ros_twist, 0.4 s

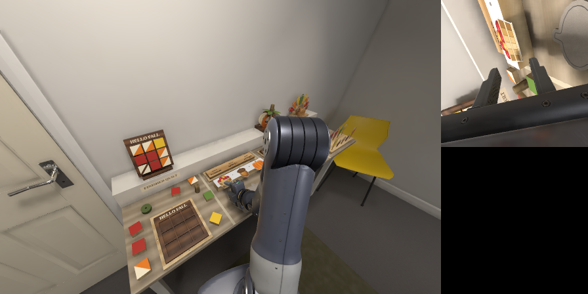R 465 -30 70, 83 26 -49, -47 -15 -87, 44. Base. Camera 25 130 664, 78 -21 -59, -26 -96 0

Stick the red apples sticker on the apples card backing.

twist: {linear: {x: 0.068, y: 0.022, z: -0.037}, angular: {x: 0.00, y: 0.02, z: 0.00}}
gripper: {position: 0.026}
cmd_vel: {linear: {x: 0.000, y: 0.000}, angular: {z: 0.000}}
